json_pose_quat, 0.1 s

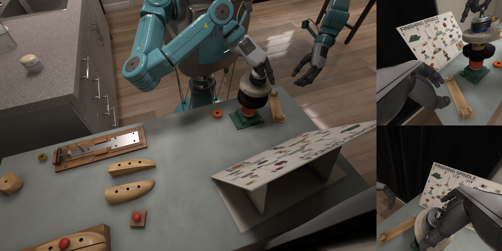R 481 -46 242, 0 47 -88, 100 0 1, 72, tips 15 -12 123, 15 106 124, 6 44 75. L 481 161 131, -20 -41 -89, -90 44 0, 33, tips 15 -23 124, 23 -71 125, 7 -71 125. Base. Camera 865 -467 661, -56 22 -80, 43 90 -5
{"right": {"position": [0.481, -0.046, 0.242], "rotation": [0.168, -0.685, -0.688, -0.171], "gripper": 0.072, "thumb": [0.015, -0.012, 0.123], "index": [0.015, 0.106, 0.124], "middle": [0.006, 0.044, 0.075]}, "left": {"position": [0.481, 0.161, 0.131], "rotation": [0.199, 0.516, -0.824, 0.126], "gripper": 0.033, "thumb": [0.015, -0.023, 0.124], "index": [0.023, -0.071, 0.125], "middle": [0.007, -0.071, 0.125]}, "base": [0.000, 0.000, 0.000]}

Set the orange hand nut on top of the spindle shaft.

{"right": {"position": [0.481, -0.049, 0.243], "gripper": 0.071, "thumb": [0.015, -0.009, 0.123], "index": [0.016, 0.105, 0.124], "middle": [0.006, 0.043, 0.075]}, "left": {"gripper": 0.034, "thumb": [0.016, -0.024, 0.124], "middle": [0.007, -0.072, 0.125]}}
